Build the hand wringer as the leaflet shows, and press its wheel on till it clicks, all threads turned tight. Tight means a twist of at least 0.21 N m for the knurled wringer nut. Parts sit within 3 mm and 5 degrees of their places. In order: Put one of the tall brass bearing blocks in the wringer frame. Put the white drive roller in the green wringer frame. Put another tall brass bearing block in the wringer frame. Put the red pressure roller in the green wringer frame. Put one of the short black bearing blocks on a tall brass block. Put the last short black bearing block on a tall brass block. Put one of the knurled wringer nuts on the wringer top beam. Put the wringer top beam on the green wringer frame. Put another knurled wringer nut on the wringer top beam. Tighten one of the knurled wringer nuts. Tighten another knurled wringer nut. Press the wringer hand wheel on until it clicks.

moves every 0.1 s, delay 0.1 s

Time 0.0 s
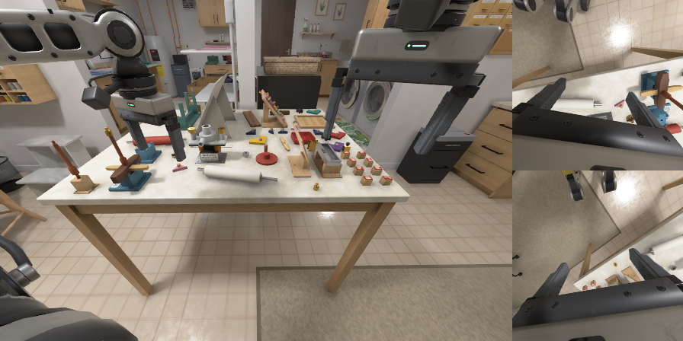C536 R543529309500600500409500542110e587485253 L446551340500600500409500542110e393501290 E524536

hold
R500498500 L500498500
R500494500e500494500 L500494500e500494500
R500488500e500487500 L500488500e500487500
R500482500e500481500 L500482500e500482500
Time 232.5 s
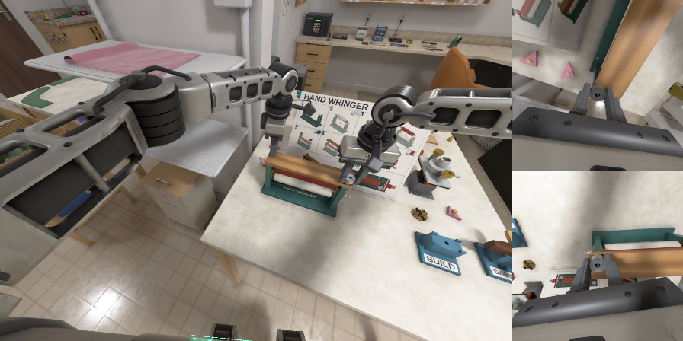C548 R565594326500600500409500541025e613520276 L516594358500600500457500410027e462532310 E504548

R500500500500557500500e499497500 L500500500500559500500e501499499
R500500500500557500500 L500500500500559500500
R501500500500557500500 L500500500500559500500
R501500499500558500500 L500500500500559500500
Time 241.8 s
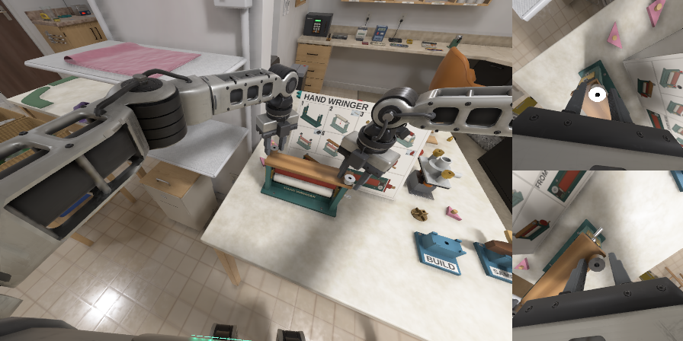C548 R565595326500600500574500433040e612518276 L516595358500600500580500561040e462533310 E504548

R499500501500440500500 L500500500500440500500
R500500500500440500500e500501500 L500501500500440500500e500498499
R500500500500441500500 L500500500500441500500
R500500500500441500500 L500499500500441500500
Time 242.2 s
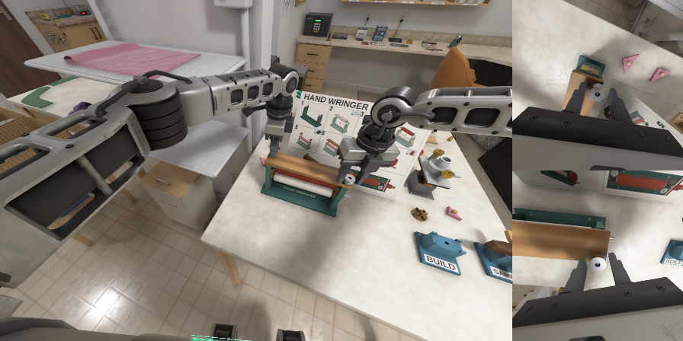C548 R565595326500600500599500515040e612519277 L516595358500600500503500600040e463533310 E504548

R500500500500440500500 L500500499500441500500
R501500500500440500500e500500500 L500501500500440500500e500498500
R500500500500441500500 L500500500500440500500
R500500500500441500500 L500499500500441500500
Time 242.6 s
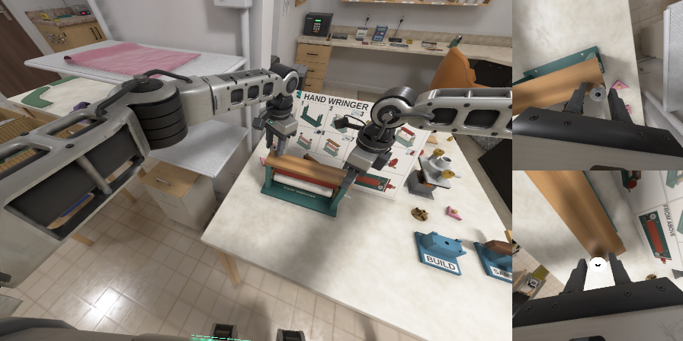C548 R565594326501600500550500586040e613519276 L516595358499600500424500566040e463532310 E504548

R500500500499441500500 L500500500500441500500
R500500500499441500500e500499500 L500501500500440500500e499499499
R500500500500440500500 L500500500500440500500
R500500500500440501500 L500500500500441500500
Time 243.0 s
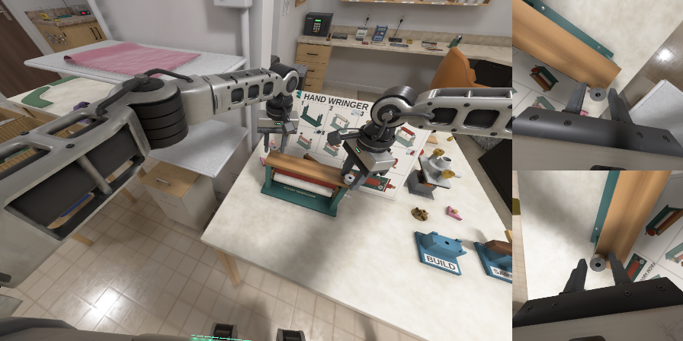C548 R565595326501600500465500594040e613520276 L516595358500600500401500483040e463533310 E504548

R500501500500441500500 L500501500500441499500
R500500500500441500500e500500500 L500500500500441500500e498497500
R500500500500440500500 L500499500500441500500
R500500500500440500500 L501499500500441500500
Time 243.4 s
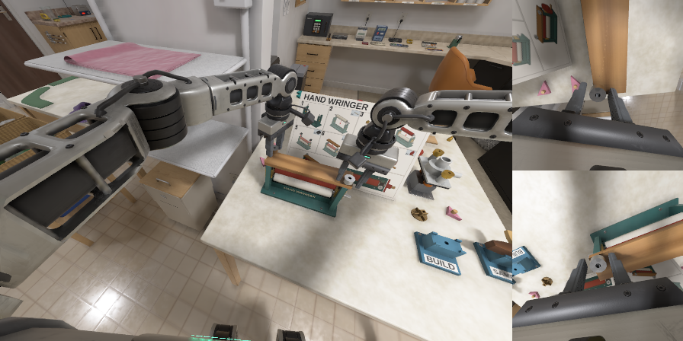C548 R565595326500600500405500532040e613521276 L516595358500600499450500413040e463532310 E504548

R500500500500441500500e500500500 L500500500500440500500
R500500500500445500480 L500501500500444500480
R500500500500466500500 L500500500500466500500
R500500500500492500500 L500500500500493500500
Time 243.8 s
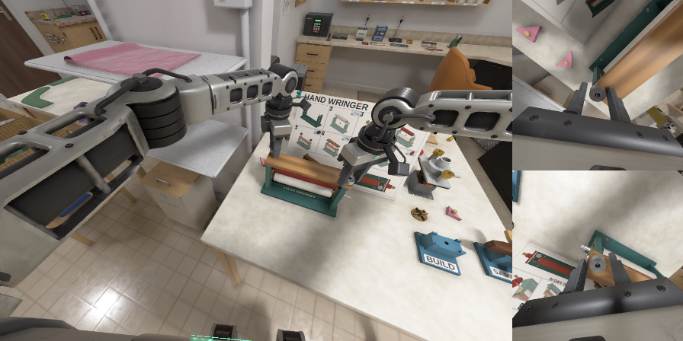C548 R565595326500600501412500453026e613521276 L516595358501600500530500405026e462533310 E504548

R500500500500523500500 L500500500500523500500e500498500
R500500500500547500500 L500500500500547500494
R500500500500558500493e498498502 L500500500500558500500
R500500500500560500504 L500500500500559500500
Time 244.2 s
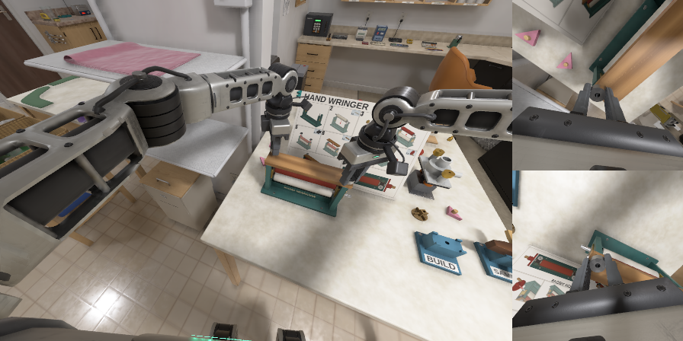C548 R565594326500600501400500494025e613521276 L516594358501600500487500401025e462532310 E504548

R500500500500559500500 L500500500500559500500
R500500500500559500500e499497501 L500500500500559500500e500499500
R500500500500560500500 L500500501500560500500
R501500500500560500500 L500500501500560500500
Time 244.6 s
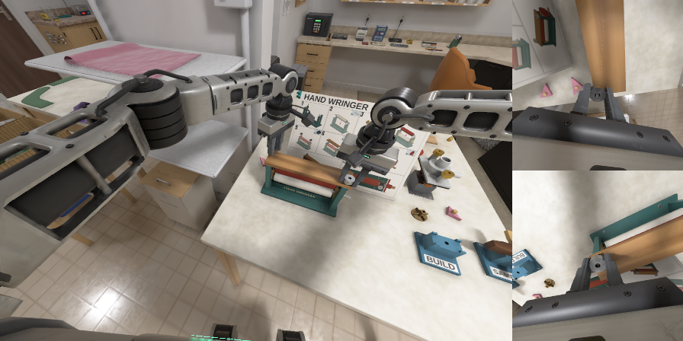C548 R565595326500600501432500573025e613520276 L516595358500600499415500447025e463533310 E504548

R501500500500559500500 L500500501500559500500
R501500499500559500500e499497501 L500500501500559500500e500498500
R501500499500560500500 L500500501500560500500
R501500499500560500500 L500500501500560500500
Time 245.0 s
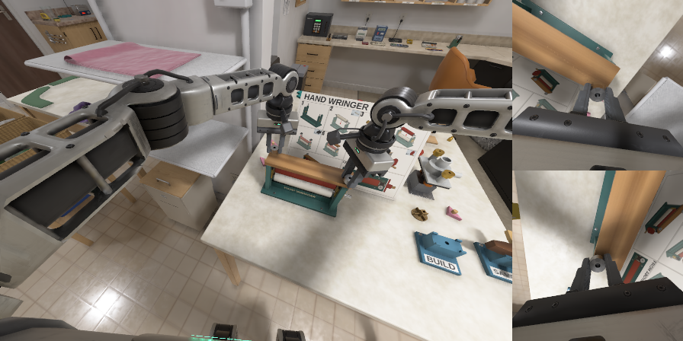C548 R565595326500600500513500599025e613519277 L516595358500600499405500532025e463533310 E504548

R501500499500560500500e500499500 L501500501500559500500
R501500499500560500500 L501500501500559500500
R501500499500559500500e500495499 L501500501500560499500
R500500499500559500500 L501500501500560499500e500499501
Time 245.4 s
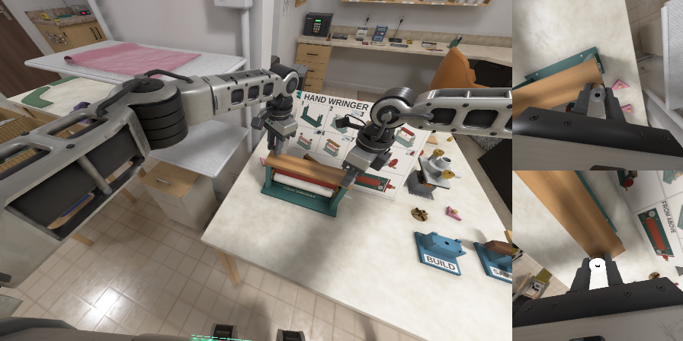C548 R565595327500600500586500552025e612519277 L516595358499600500465500594025e463534310 E504548

R500500498500560500500 L501500500500559500500
R500500498500560500500 L501500500500559500500
R500500498500559500500 L501500500500560500500
R500500498500559500500 L501500500500560500500e501499500
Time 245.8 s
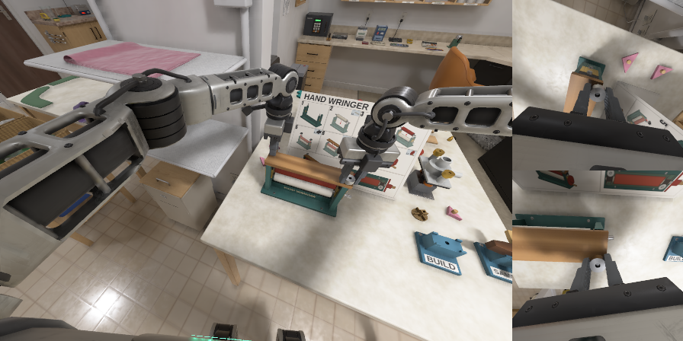C548 R565595326500600500594500466025e612518276 L516595358500600500550500586025e462533310 E504548

R500500498500559500500 L501500500500559500500
R499500499500559500500e499495500 L501500500500559500500
R499500499500560500500 L501500500500560500500
R499500499500560500500 L501500499500560500500e501499501
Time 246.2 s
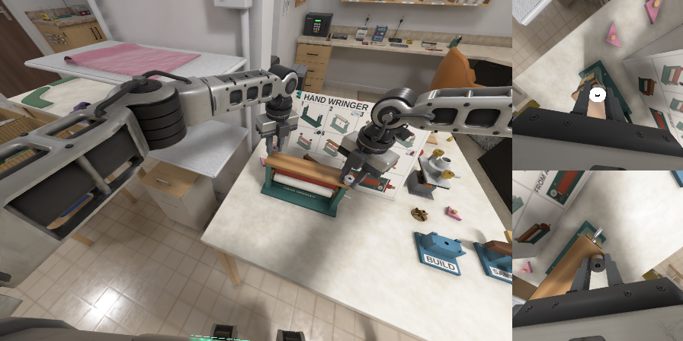C548 R565595327500600500534500406025e612517277 L516595359500600501599500516025e462534310 E504548

R499500499500559500500 L501501499500560500500
R499500499500555500500 L501501499500556500500
R499500499500535500500 L500500499500535500500
R499500500500513500500
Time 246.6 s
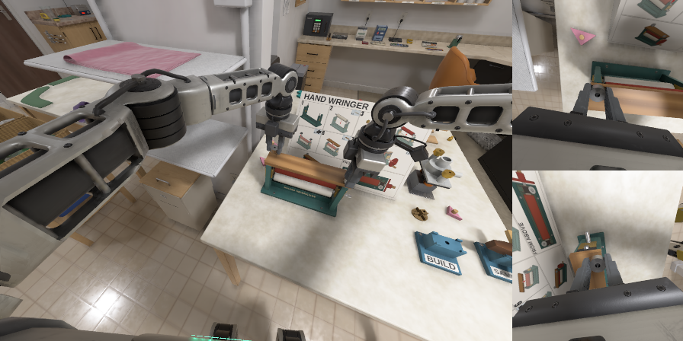C548 R565595326500600500454500411025e612517277 L516595358501600500579500438025e462533310 E504548

L500500500500502500500
hold
hold
R499500500500475500515e500498500 L500500500500476500515e501497500
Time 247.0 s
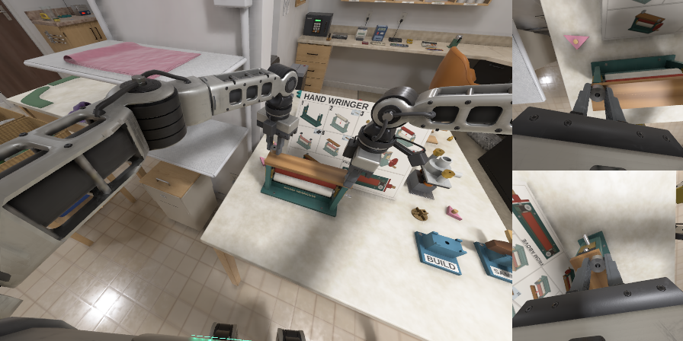C548 R565595326500600500450500414025e612517277 L516595359501600500576500435025e462533310 E504548

R499500500500451501500 L500500500500451500500
R500500500500442500500 L500500500500442500500
R501501500500442500500 L500501500500442500500
R500500500500441500500e500500500 L500500500500441500500e501498500
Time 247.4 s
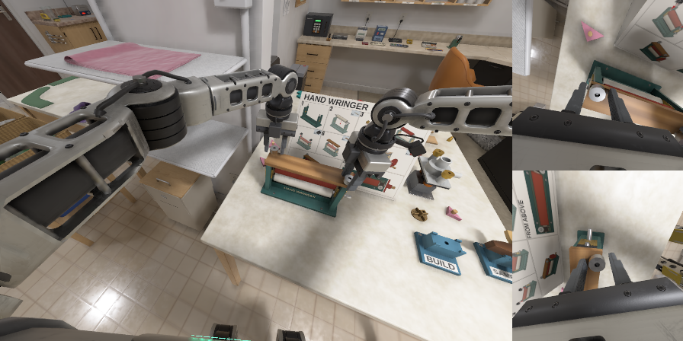C548 R565595326500600500515500401040e612518277 L516595358500600501600500496040e462534310 E504548

R500500500500441500500 L499500500500441500500
R500499500500442500500 L500499500500442500500
R500500500500442500500 L500501500499442500500
R500500500500441500500e500500500 L500500500500441500500e501498500
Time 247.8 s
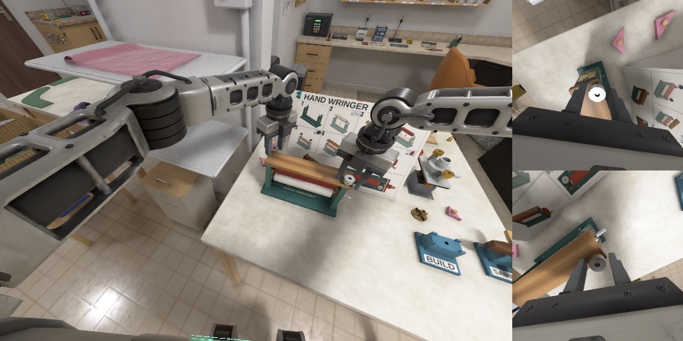C548 R565595326500600500585500448040e612519277 L516595358500600500567500574040e463534310 E504548

R500500500500441500500 L500500500500441500500
R500500500500442500500 L500499500500442500500
R500500500500442500500 L500501499500442500500
R501501500500442500500e500500500 L500500500500441500500e500498500
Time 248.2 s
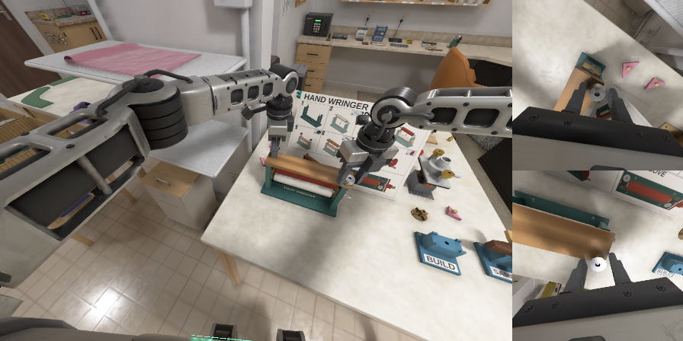C548 R565595326500600500595500532040e612519277 L516595358500600500486500599040e463534310 E504548

R500500500500441500500 L499500500500441500500
R500499500500441500500 L500499500500442500500
R500500500500442500500 L500501499500442500500
R500500500500442500500e500500500 L500500500500441500500e500498500
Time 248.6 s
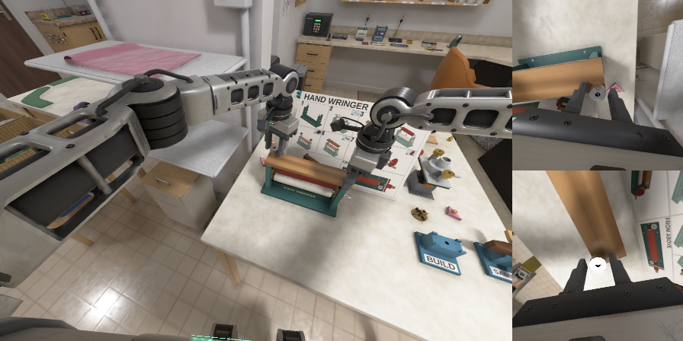C548 R565595326501600500536500593040e613520276 L516595358500600500415500553040e463534310 E504548

R500500500500441500500 L500500500500441500500
R500500500500441500500 L500499500500442500500
R500500500499442500500 L500501500500442499500
R500500500499442500500e500499500 L500500501500441500500e499498499
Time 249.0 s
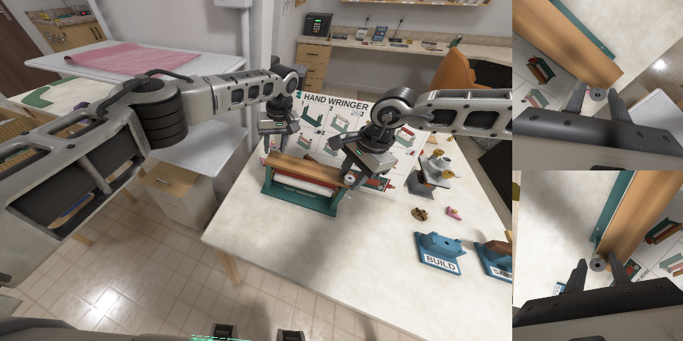C548 R565595326501600500452500588040e613521276 L516595358500600499405500469040e462533310 E504548

R500500500500441500500 L500500500500441500500
R500500500500441500500 L501499500500442500500
R500501500500446500480 L500501500500446500480
R500500501500467500500 L500500500500466500500e499497500
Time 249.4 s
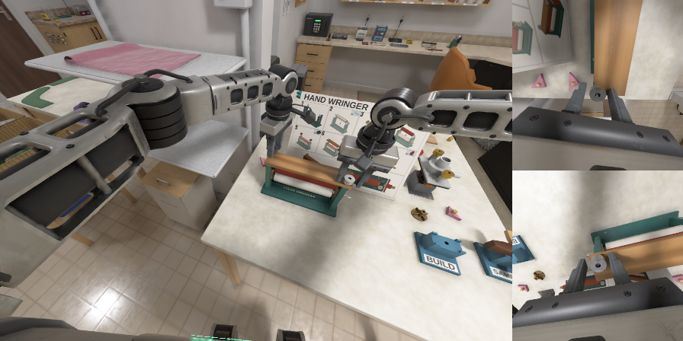C548 R565595326500600500402500520040e613521276 L516595358500600500462500408040e463534310 E504548

R500500500500492500500 L500500500500492500500
R500500500500523500500e499495500 L500499500500523500500
R500500500500547500500 L500500500501547500500
R500500499500557500491 L500500500500557500491
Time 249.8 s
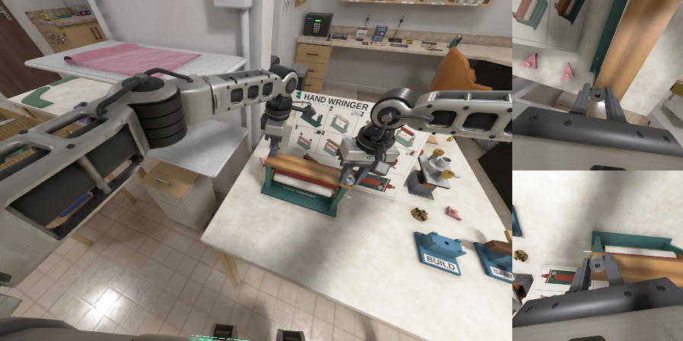C548 R565595326500600501403500525027e613520276 L516595358500600499458500409027e462533310 E504548

R500500499500558500500 L500500500500558500500e501499500
R500500499500558500500 L500500501500558500500
R500500499500559500500 L500500501500559500500
R500500499500559500500 L500500501500559500500
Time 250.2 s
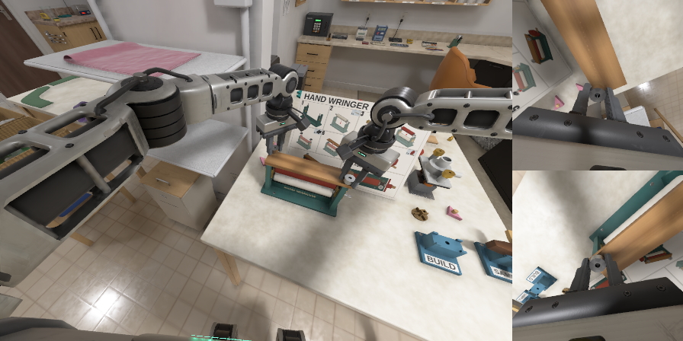C548 R565595326501600500456500590027e613520276 L516595358500600500404500474027e463533310 E504548

R500500499500558500500e500497500 L500500501500559500500e501498500
R500500499500558500500 L500500501500558500500
R500500499500559500500 L501500501500558500500
R500500499500559500500e500498500 L501500501500559500500
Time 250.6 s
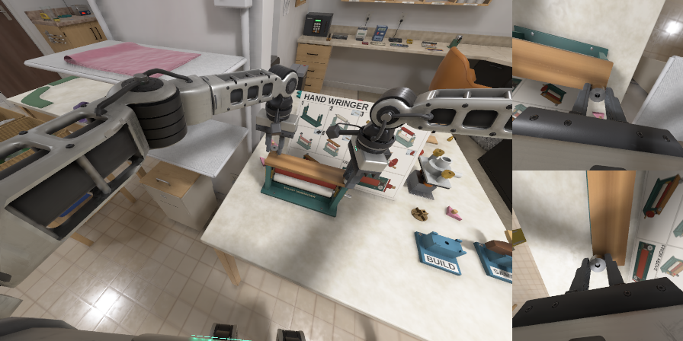C548 R565595326500600500541500591027e613520277 L516595358500600500418500557027e463533310 E504548

R500500499500559500500 L501500501500559500500
R500500499500558500500 L501500501500559500500
R500500499500558500500e500497500 L501500501500558500500e499498500
R500500499500559500500 L501500500500558500500
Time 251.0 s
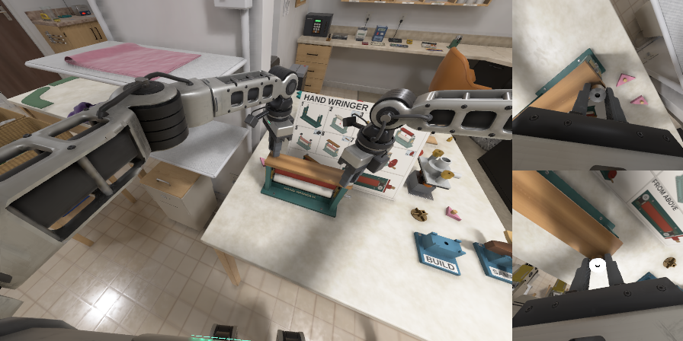C548 R565596326500600500596500527027e612519277 L516596358499600500491500600027e463534310 E504548

R500500499500559500500 L501500500500559500500
R500500499500558500500 L501500500500559500500
R500500499500558500500e499495500 L501500500500559500500
R500500499500559500500 L501500500500559500500
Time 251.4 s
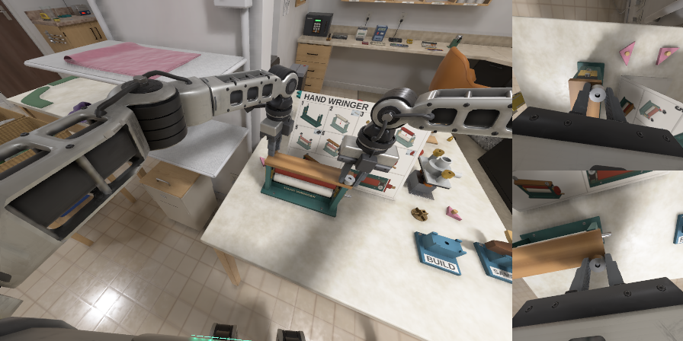C548 R565595326499600500583500444027e612518277 L516596358500600501571500571027e462534310 E504548

R500500499500559500500 L501500500500558500500e500497500
R500500499500558500500 L501500500500558500500
R500500499500558500500 L501500500500559500500
R500500499500559500500 L501500500500559500500
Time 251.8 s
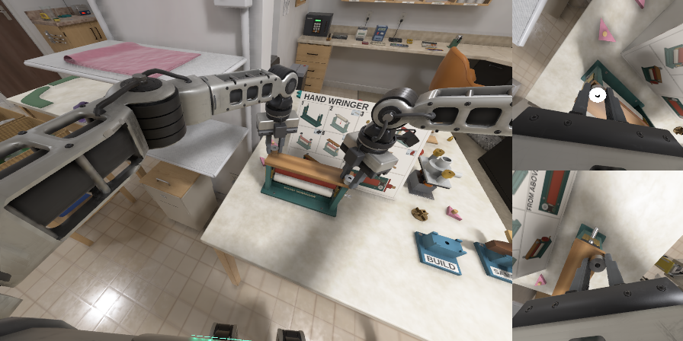C548 R565595326499600500510500401027e612517276 L516595358500600501600500492027e462533310 E504548

R500500499500555500500e498495501 L500500499500555500500
R500500499500534500500 L500500500500534500500
R500500499500512500500 L500500500500512500500
L500500500500502500500
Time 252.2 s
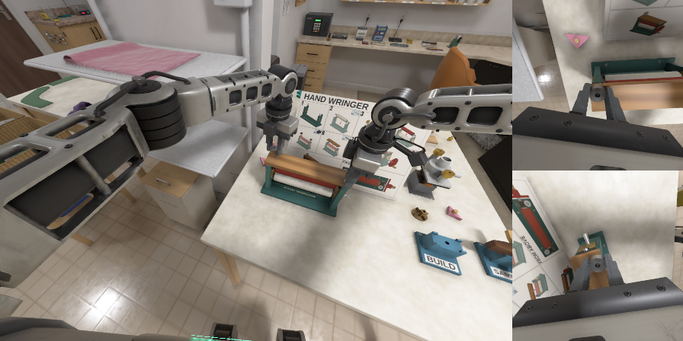C548 R565595326500600501450500414027e612516277 L516595358501600500576500435027e462534310 E504548

R500500499500500500500
hold
R500500499500496500513 L500500500500496500513
R500500499500476500500 L500500500500476500500e503497501
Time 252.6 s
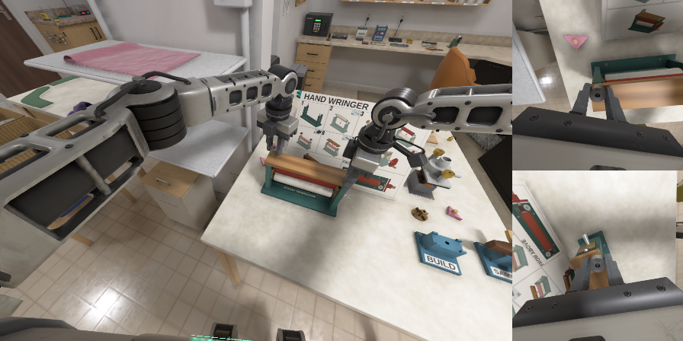C548 R565595326500600500451500413036e612516277 L516595358501600500577500436029e462534310 E504548

R500500500500453500500 L500500500500454500500
R500500501500443500500 L500499500500444500500
R500500500500442500500 L500500499500442500500
R500500500500442500500 L500500500500441500500e501498500
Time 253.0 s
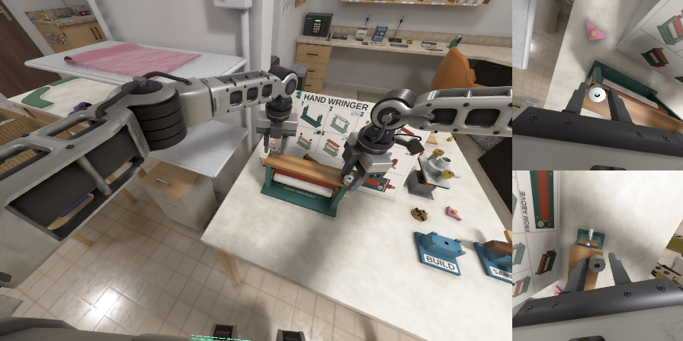C548 R565596326500600500525500403040e612518277 L516596358500600501600500506040e462534310 E504548

R500500500500441500500 L500500500500441500500
R500500500500441500500 L500500500500441500500
R500500500500442500500e500500500 L500500499499442500500
R500500500500442500500 L500500500500442500500
